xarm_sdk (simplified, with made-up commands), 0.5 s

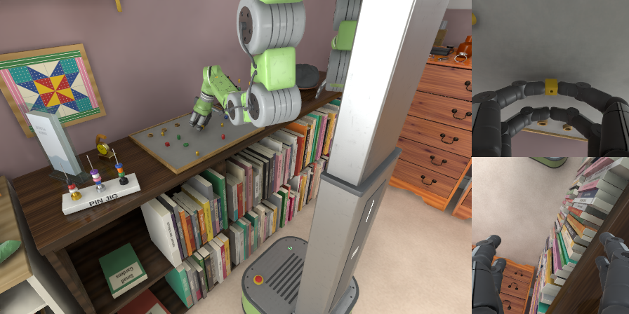R 253 -526 85, 0 0 -100, 91 41 0, 126, tips 18 -74 147, 18 74 147, -18 74 147, -18 -74 147. L 571 76 30, 34 16 -93, -43 90 0, 10, tips 18 14 131, 18 -13 130, -18 -7 130, -18 6 130. Base. Camera -303 665 549, 61 -57 -55, -69 -72 -3
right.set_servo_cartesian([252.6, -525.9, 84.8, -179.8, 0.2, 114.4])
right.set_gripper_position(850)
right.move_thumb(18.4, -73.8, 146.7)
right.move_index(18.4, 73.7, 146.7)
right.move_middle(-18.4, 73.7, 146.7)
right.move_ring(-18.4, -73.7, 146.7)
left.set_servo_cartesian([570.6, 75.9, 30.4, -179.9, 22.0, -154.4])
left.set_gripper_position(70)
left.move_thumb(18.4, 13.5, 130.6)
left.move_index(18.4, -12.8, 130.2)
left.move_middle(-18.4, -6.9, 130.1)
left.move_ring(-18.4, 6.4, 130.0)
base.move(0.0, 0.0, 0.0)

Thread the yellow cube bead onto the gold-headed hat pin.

right.set_servo_cartesian([252.2, -525.3, 85.3, -179.9, 0.2, 114.4])
left.set_servo_cartesian([555.5, 177.1, 71.6, -180.2, 22.3, -161.5])
left.set_gripper_position(0)
left.move_thumb(18.4, 9.5, 128.6)
left.move_index(18.4, -7.8, 128.2)
left.move_middle(-18.4, -2.9, 128.1)
left.move_ring(-18.4, 3.4, 128.0)
